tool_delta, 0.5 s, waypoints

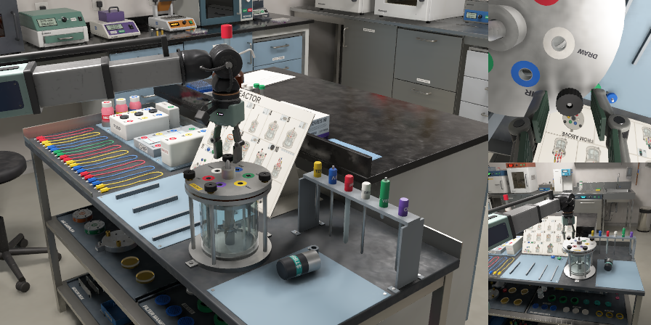R -49 506 1290, 0 100 0, -84 0 54, 44. Base. Camera 1501, -1 38 93, 100 2 0

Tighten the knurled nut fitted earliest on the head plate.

R500500500500500500457
